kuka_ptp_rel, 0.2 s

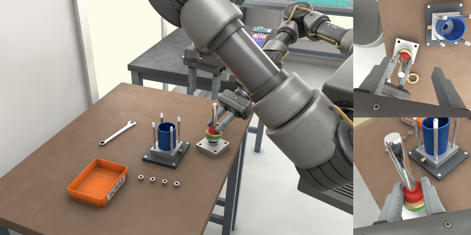R joints 95 33 -118 128 -5 -20 -92, 448 15 86, 22 83 -50, 97 -26 0, 28. L joints 130 10 -108 105 -70 36 95, 462 68 224, 0 0 -100, 100 0 0, 64. Torso joints 639. Base. Camera -3 776 658, 53 -67 -53, -78 -62 0

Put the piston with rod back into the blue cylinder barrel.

R: PTP_REL {A1 -0.02, A2 -0.03, A3 -0.02, A4 0.04, A5 -0.05, A6 -0.07, A7 0.03}
R: GRIP(66.0)
L: GRIP(37.1)
